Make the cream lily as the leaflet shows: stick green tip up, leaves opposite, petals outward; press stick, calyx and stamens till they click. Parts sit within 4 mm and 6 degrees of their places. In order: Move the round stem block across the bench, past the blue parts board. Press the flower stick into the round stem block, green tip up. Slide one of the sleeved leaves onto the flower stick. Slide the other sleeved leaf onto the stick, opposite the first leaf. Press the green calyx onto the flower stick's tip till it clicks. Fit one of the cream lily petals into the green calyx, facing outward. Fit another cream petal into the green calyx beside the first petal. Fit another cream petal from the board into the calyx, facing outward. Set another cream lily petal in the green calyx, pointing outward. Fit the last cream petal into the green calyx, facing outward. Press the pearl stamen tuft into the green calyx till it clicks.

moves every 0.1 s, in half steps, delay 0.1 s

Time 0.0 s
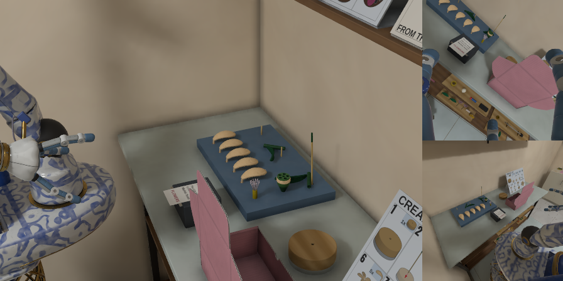C529 R418651510579541545553490416142t500418647i571541647m429541647e349592554

hold
R500494500
R500482500e500482500
R500464500e500464500
R500452500e500454502
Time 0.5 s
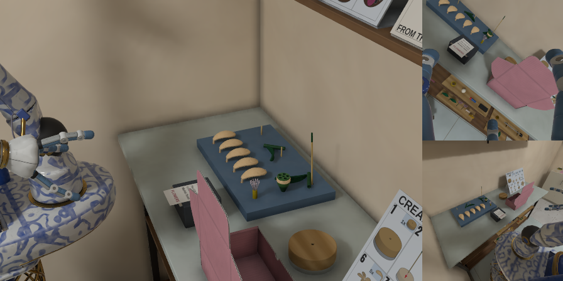C529 R418648510579541545553490416142t500418647i571541647m429541647e349591555

R500446500e503454504
R500452500e502456502
R500458500e500458500
R500460500e498460498
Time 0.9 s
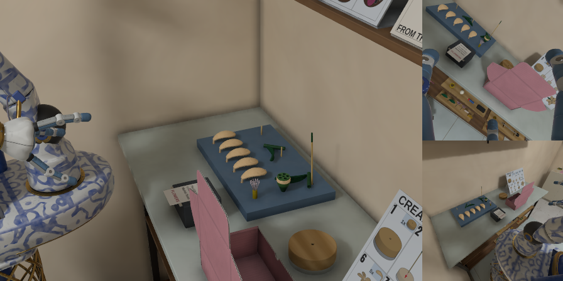C529 R418638510579541545553490416142t500418647i571541647m429541647e350581555

R500466500e495460497
R500480500e495472495
hold
R502500500
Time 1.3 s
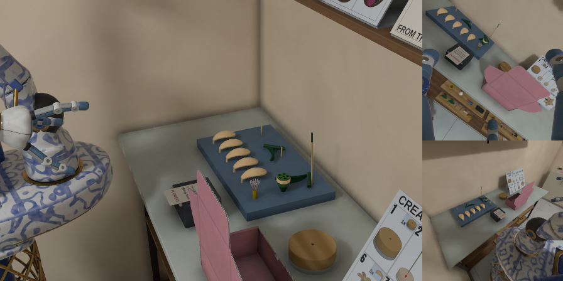C529 R418632510579541545553490416142t500418647i571541647m429541647e349573554

hold
hold
hold
B503496492
B508489476
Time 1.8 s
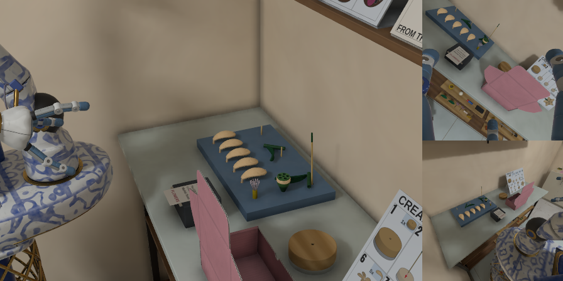C529 R418632510579541545553490416142t500418647i571541647m429541647e349573554

B513482458
R504500499 B517477447
B518475444
B516477450
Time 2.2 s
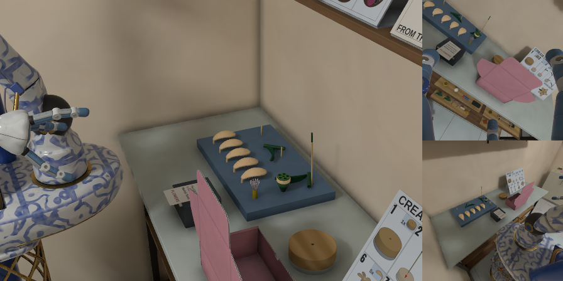C529 R420632503584541536544490411142t500418647i571541647m429541647e356573553

B511484464
B505492483
hold
hold
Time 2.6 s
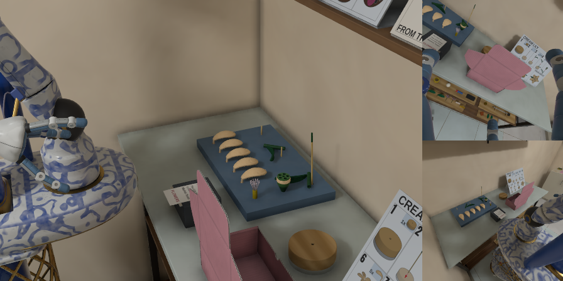C529 R422632494587541527534490406142t500418647i571541647m429541647e363573552

hold
hold
hold
hold
R504500497498500502500
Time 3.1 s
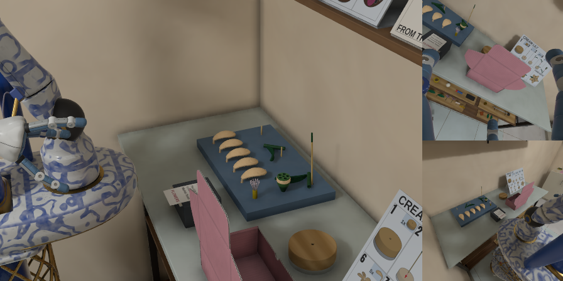C529 R421632494587541527534490406142t500418647i571541647m429541647e363573552

R511498494495498509500
R522494487489496518500e526488500
R535492479482494527500e539482502
R548490472477492536500e555478502
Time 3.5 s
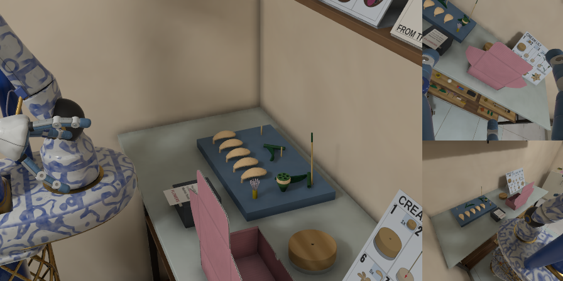C529 R424632493584547527536489407142t500418647i571541647m429541647e366572552

R568488466472490543500e571474501
R587486463464488546500e585474501
R608484464458486545500
R632484466454482543500
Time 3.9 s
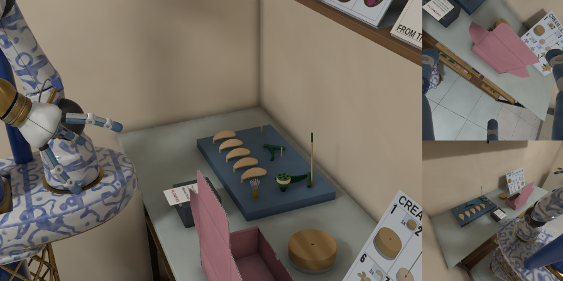C529 R437629486564574520547482414142t500418647i571541647m429541647e380567552

R658488474454480541500
R680498489453476535500
R700510510453472525500e615506499
R711522533458468516500e609514496
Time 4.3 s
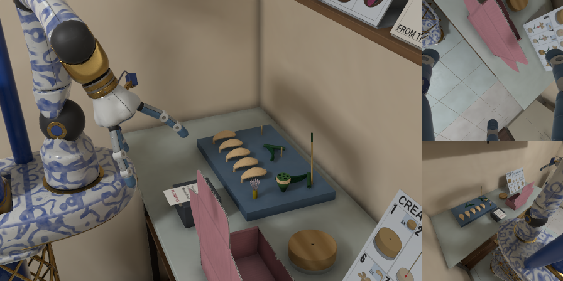C529 R468627480537593499566473430142t500418647i571541647m429541647e405564552

R713536555465468509500e604522492
R708548578472466502500e598528495
R695556598479466495500e588532495
R674556607488468490500e576534495
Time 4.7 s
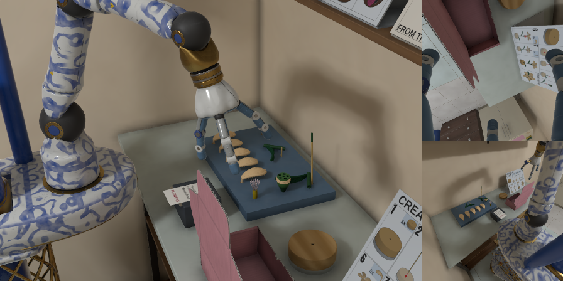C529 R512633491530594482583465456142t500418647i571541647m429541647e428569551

R648552609496472486500e566532494
R623546603500476486500e554530494
R595538591502482488500e542524496
R568528573504486489500e530520496
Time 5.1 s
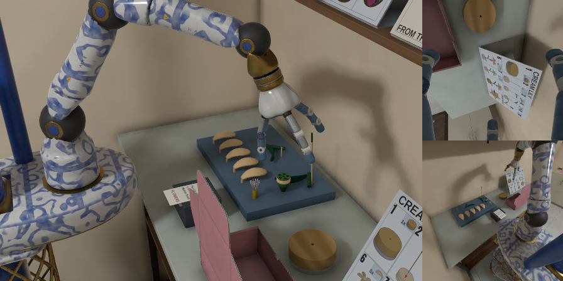C529 R545644513540591485587458475142t500418647i571541647m429541647e444576549

R544516548505490491500e516512496
R520506523e506506497
R505500507
R500500500500500498500
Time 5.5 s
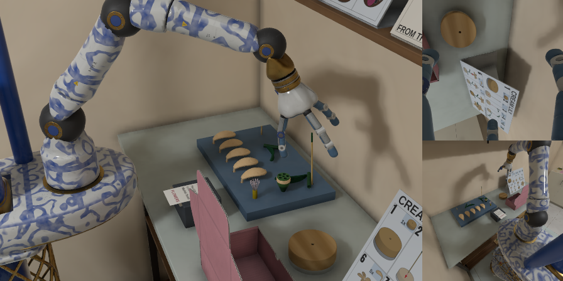C529 R555648525545589490587454481142t500418647i571541647m429541647e449580549

hold
hold
hold
hold
hold
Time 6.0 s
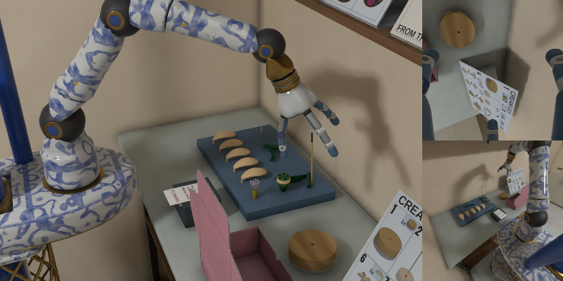C529 R555648525546588490586453481142t500418647i571541647m429541647e449580549

R498498498
hold
hold
hold
R500528498501500504500
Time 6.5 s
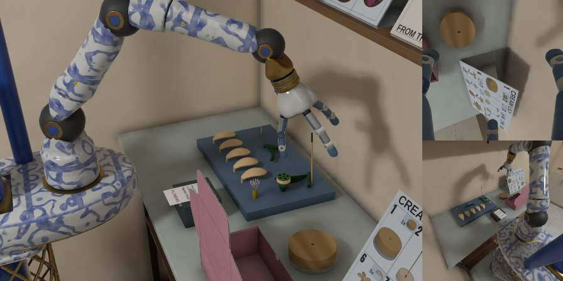C529 R555648525546588490586453481142t500418647i571541647m429541647e449579549

R499560494503500508500
R501586492504502514500
R499598492504502516500
R499604494504502516500
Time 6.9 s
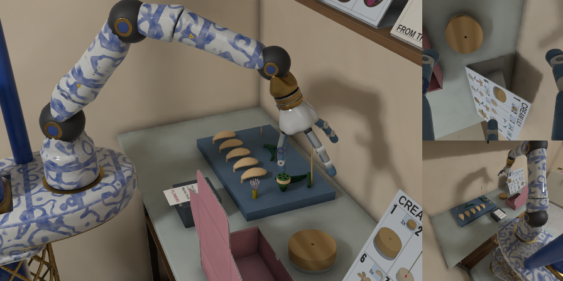C529 R555662524539592491589460479142t500418647i571541647m429541647e453583547

R499606492504502514500
R497606490504502516500
R497606492504502516500
R499604492504502516500
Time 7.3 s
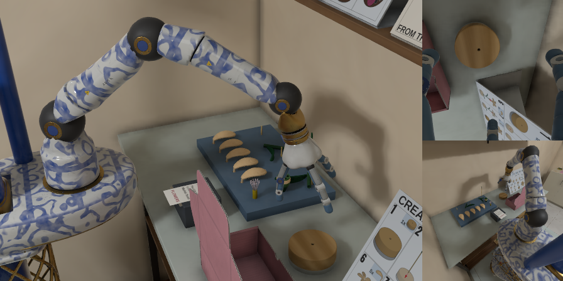C529 R555684522528596493593471477142t500418647i571541647m429541647e463593545

R499602492504502514500
R497586492501500508500
R497564494
R497534496500500500500
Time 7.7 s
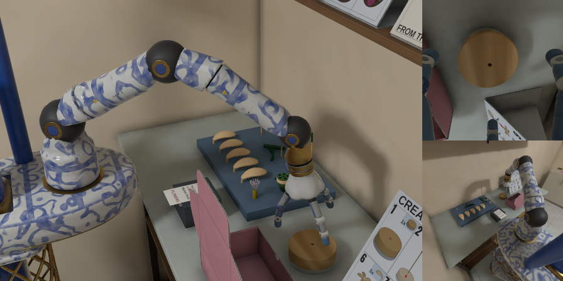C529 R554703520520598495595479476142t500418647i571541647m429541647e471605542

hold
R500500500
hold
hold
hold
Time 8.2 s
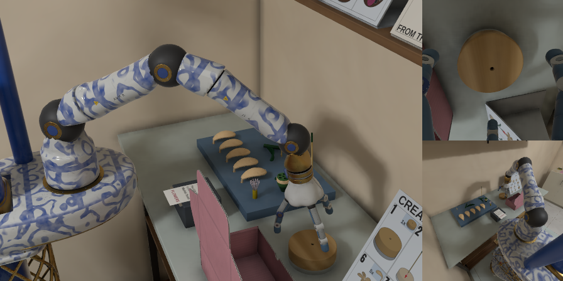C529 R554707520520598495595479476142t500418647i571541647m429541647e473607541

R510522500
R518546499
R514558500
R506554499
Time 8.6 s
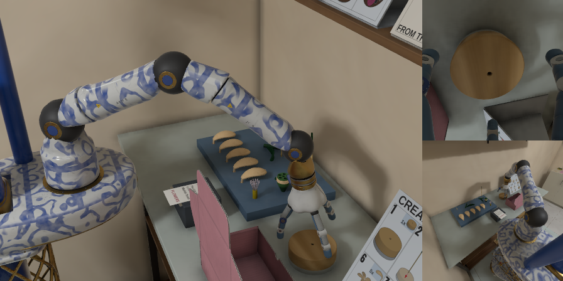C529 R557713520520598495595480476142t500418647i571541647m429541647e475612541

R500550500
R498546500
R498528500
R500510500
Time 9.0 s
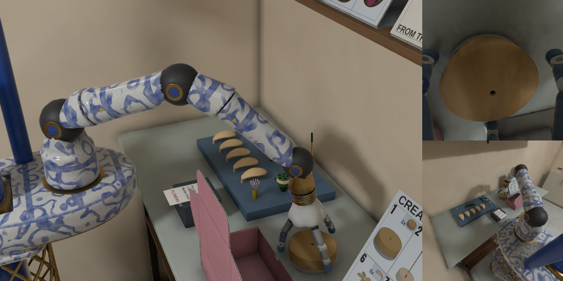C529 R557724520520598495595480476142t500418647i571541647m429541647e478619540

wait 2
Rt500503500i498499500m502499500
Rt500505500i496498500m504498500
Rt500505500i496498500m504498500
Rt500504500i496498500m504498500
Rt500503500i497498500m504498500
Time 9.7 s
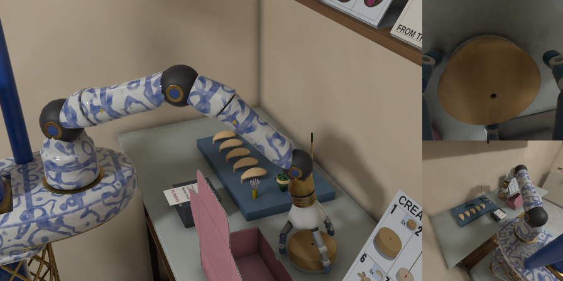C529 R557724520520598495595479476136t500424647i566538647m434538647e478619540

Rt500503500i497498500m503498500
Rt500503500i497498500m503498500
Rt500503500i497498500m503498500
Rt500503500i497498500m503498500
Rt500503500i497498500m503498500
Rt500498500i497498500m503498500
Ri497498500m503498500
Ri497498500m503498500
Ri497498500m503498500
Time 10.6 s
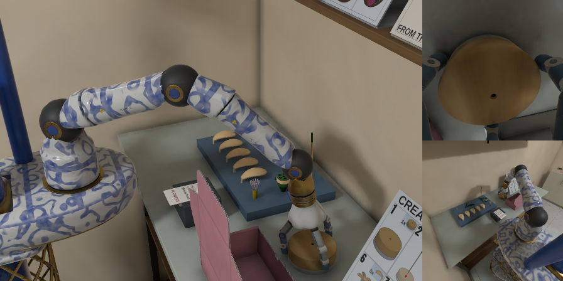C529 R557724520520598495595479476120t500427647i557533647m443533647e478619540

Ri497498500m503498500
Rt500507501i495497501m505497501
Rt500520501i480489500m520489500
Rt500532500i463479496m537479496
R500496500t500540497i452472489m548472489
R500482498
R500466498
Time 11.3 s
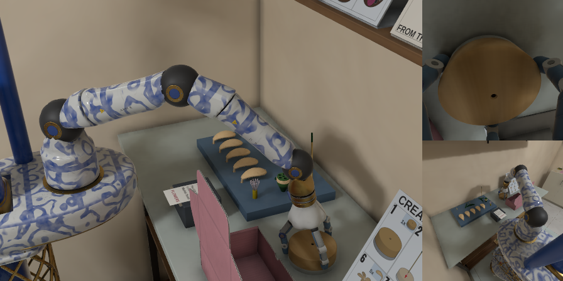C529 R557724520520598495595479476114t500432647i555532647m445532647e478620540

R498440500m547473489
R494418503i453474489m547474489
R490400503
R488398504500498500500
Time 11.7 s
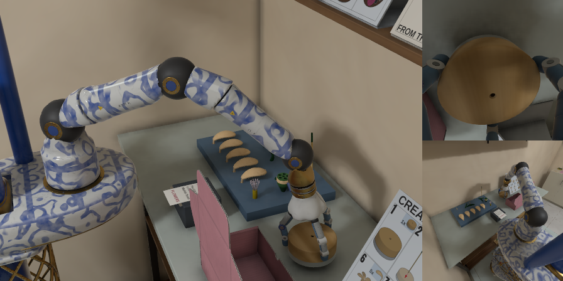C529 R556718520520598495595479476113t500431647i555531647m445531647e476613541

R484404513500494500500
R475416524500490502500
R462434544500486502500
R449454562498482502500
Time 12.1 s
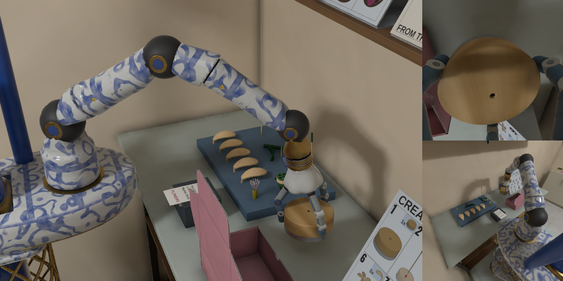C529 R553698523520598496596479479113t500431647i555531647m446531647e469601543

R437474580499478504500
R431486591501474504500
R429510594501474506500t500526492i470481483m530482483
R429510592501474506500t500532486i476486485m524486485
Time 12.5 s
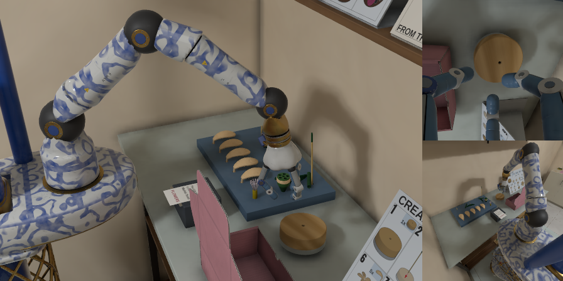C529 R541691538520598498598480494027t500467645i514508639m487508639e460588549

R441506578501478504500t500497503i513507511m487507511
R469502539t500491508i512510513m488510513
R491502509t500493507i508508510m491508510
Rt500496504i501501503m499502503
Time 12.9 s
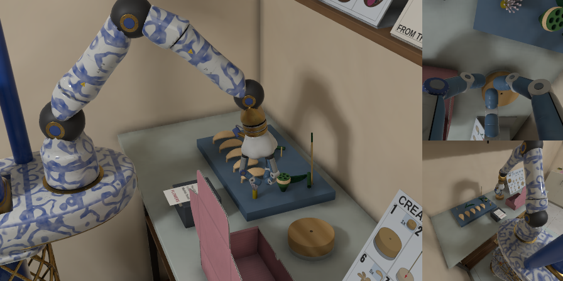C529 R530693553519598500598481509019t500477645i513507644m487507643e453582554

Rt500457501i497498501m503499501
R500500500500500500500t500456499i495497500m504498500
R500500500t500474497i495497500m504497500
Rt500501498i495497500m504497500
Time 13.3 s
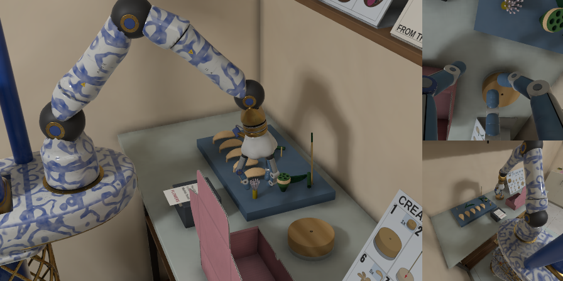C529 R529693553518598501598482508042t500443649i513507647m487508647e454583554

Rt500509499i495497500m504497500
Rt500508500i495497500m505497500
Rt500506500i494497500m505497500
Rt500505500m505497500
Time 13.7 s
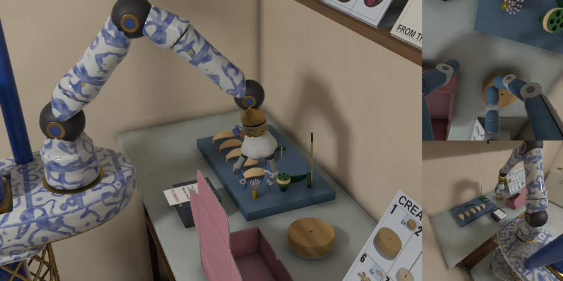C529 R529693553518598501598482508034t500444647i508504647m491505647e454583554

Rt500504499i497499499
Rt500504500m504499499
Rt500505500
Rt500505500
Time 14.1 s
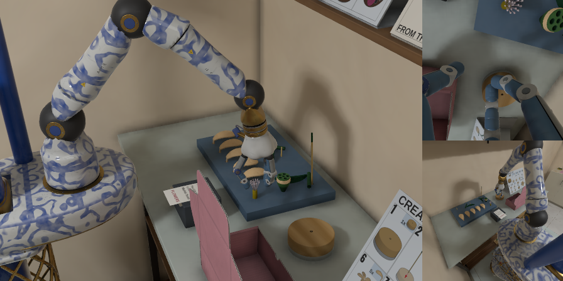C529 R529693553518598501598482508026t500451647i506503648m493503648e454583554

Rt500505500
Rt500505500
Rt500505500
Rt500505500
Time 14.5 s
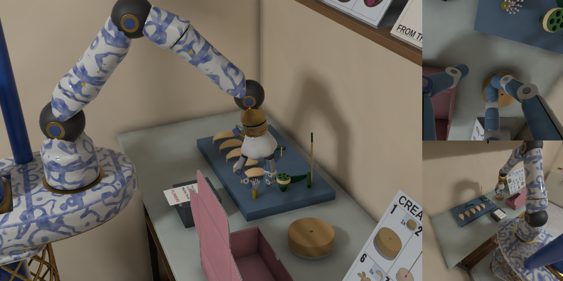C529 R529693553518598501598482508022t500456647i507503648m493503648e454583554

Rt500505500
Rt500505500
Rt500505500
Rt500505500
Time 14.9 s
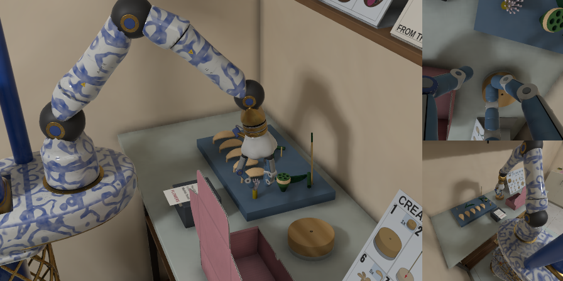C529 R529693553518598501598482508018t500463647i507503648m493503648e454583554

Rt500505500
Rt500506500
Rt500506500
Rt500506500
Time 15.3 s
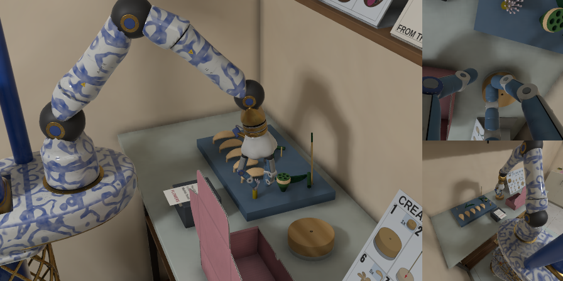C529 R529693553518598501598482508014t500469647i507503648m493503648e454583554

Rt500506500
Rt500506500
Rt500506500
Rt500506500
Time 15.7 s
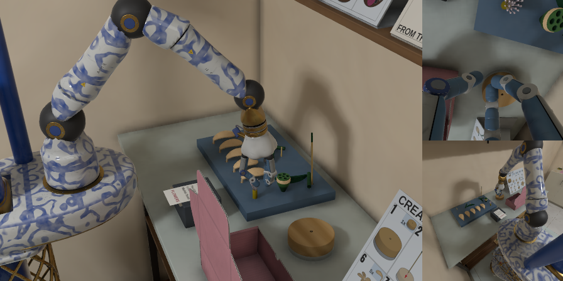C529 R529693553518598501598482508008t500478647i507503648m493503648e454583554

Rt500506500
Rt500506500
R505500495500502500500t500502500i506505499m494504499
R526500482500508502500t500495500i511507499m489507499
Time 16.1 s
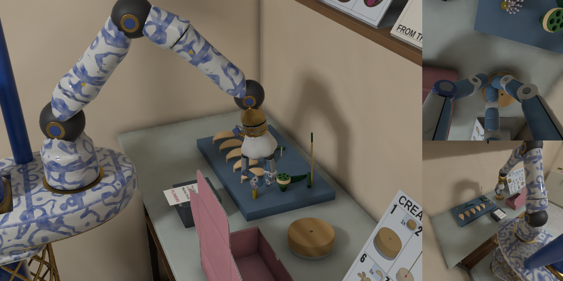C529 R529693553518598501598482508003t500485647i507503648m493503648e454583554

R546504467501516504500t500488500i515509499m485509499
R564514454501522506500t500484500i516510500m484510500
R567524449501526506500t500483500i516510500m484510500
R558532457501524504500t500483500i516510500m483510500
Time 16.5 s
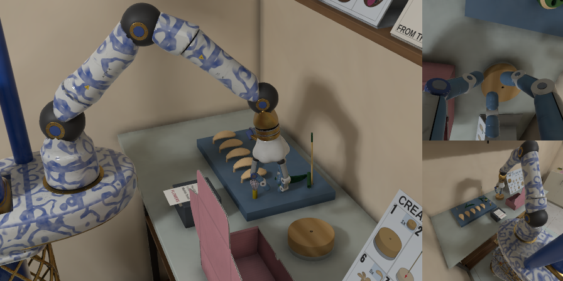C529 R538694547515599499599485498031t500475647i520511647m480511647e460589553

R549538464500518502500t500483500i516509500m483510500
R549544464500512502500t500483500i517509500m484509500
R553544460500508500500t500482500i517509500m484509500
R549534462t500482500i516509500m484509500
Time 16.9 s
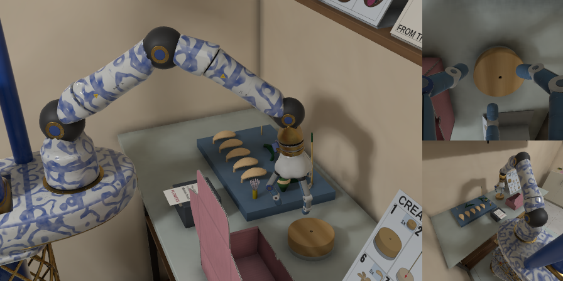C529 R548700539512599498598488485071t500456647i537522647m462522647e471602550

R538518472t500482499i516509499m484509499
R520506485t500483499i516509499m484509499
Rt500483499i516509499m484509499
Rt500490501i511507500
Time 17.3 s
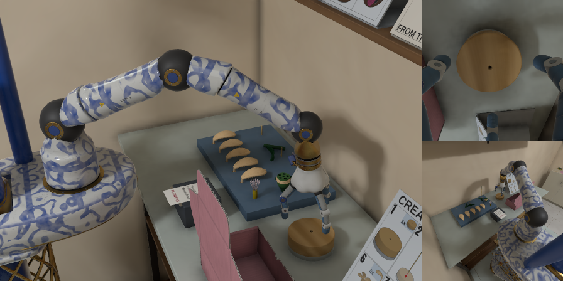C529 R557706532512599498598488483117t500432647i557533647m443533647e476613547

Rt500494500
hold
hold
R502498502
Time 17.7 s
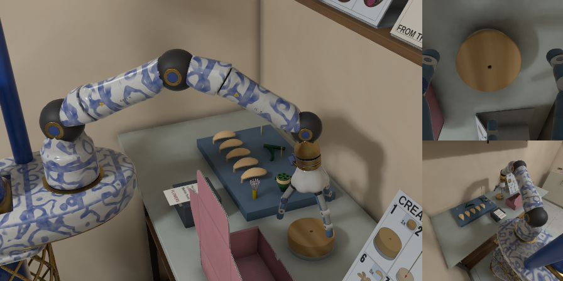C529 R557706532512599498598488483142t500418647i571541647m429541646e476612547

hold
R500500502
hold
hold
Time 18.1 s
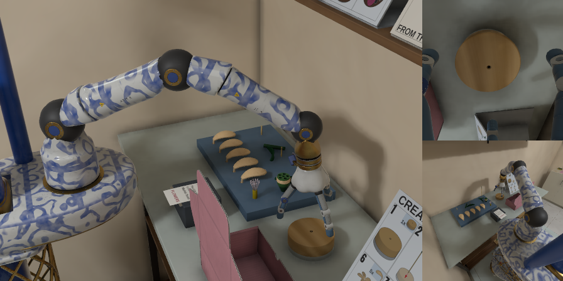C529 R558706533512599498598487483142t500418646i571541647m429541646e476612547

R500520500
R500540502
R502550502
R500548500
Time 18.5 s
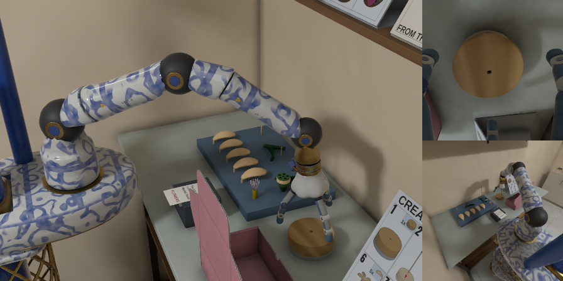C529 R558711533512599498598488483142t500418646i571541647m429541646e477615547

R500546500
R498544500
R500540500
R500534500
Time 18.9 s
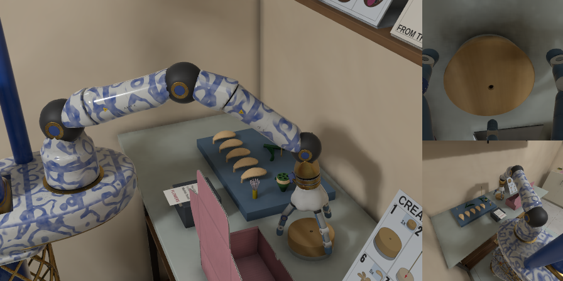C529 R558721533512599498598488483142t500418646i571541647m429541646e480620546

R500520500
hold
hold
hold
Rt500506500i495497500m505497500
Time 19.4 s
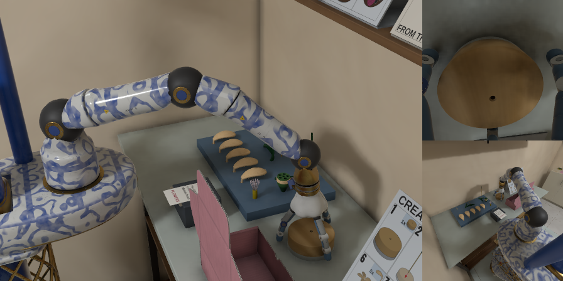C529 R558725533512599498598488483142t500418646i571541647m429541646e481623546

hold
Rt500505500m505497500
Rt500504500i497498499m505498500
Ri497498500m505497500
Rt500503500i496498500m505497500
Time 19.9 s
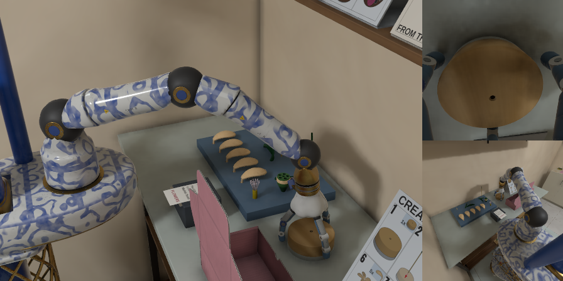C529 R558725533512599498598487483131t500426647i564537647m437536647e481623546

Rt500503500i496498500m504497500
Rt500503500i496498500m505497500
Rt500503500i496498500m505497500
Rt500503500i496498500m505498500
Rt500503500i496497500m500500501
